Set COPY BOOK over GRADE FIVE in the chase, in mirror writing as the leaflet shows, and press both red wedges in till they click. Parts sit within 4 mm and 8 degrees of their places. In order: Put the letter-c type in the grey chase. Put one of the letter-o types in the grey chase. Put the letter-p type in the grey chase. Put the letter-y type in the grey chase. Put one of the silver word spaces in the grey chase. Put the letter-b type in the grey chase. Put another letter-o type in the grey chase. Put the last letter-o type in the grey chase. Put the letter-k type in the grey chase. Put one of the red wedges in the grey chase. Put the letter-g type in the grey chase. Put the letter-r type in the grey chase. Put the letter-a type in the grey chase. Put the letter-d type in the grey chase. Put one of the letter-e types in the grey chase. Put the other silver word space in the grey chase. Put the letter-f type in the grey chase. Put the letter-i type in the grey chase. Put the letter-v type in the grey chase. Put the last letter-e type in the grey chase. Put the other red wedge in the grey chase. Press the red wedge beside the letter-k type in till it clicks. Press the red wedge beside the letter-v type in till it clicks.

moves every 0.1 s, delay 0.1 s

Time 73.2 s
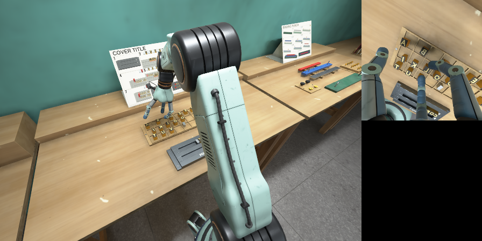C544 R471623391484598491588518544071t500418647i521512646m479512647e506526321

R489517506
R496511501
R498506500
hold
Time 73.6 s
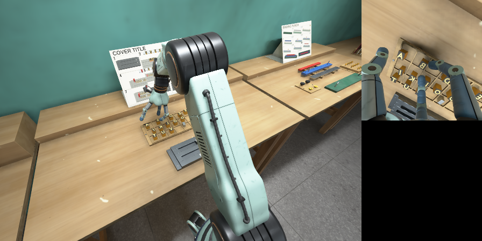C544 R468628392483598491588519543071t500418647i521512646m479512647e504529323

R500501500
hold
hold
R498505498500502500500
R496510496
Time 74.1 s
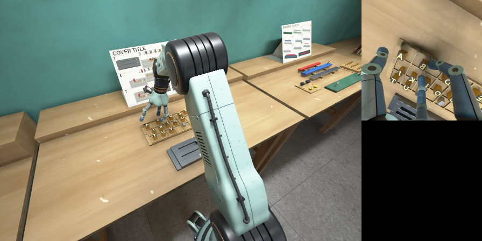C544 R468628392482598492588519543071t500418647i521512646m479512647e504529323

R495511497500502500500
R496509498
R498506499
R499504499
